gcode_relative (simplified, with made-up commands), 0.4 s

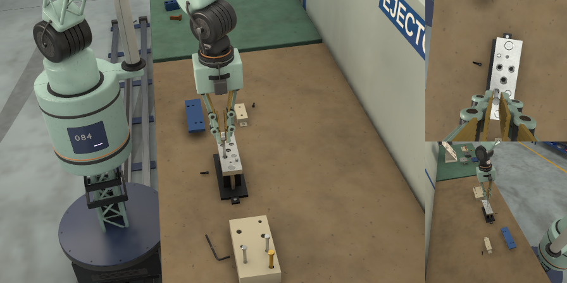R 550 393 1046, 0 1 -100, 14 99 1, 11. Base. Camera 1678 143 1944, -77 15 -62, 25 97 -7

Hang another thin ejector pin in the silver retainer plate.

G91 G1 X-0.1 Y0.3 Z-49.5 A0.0 B0.0 C0.0 S6.9
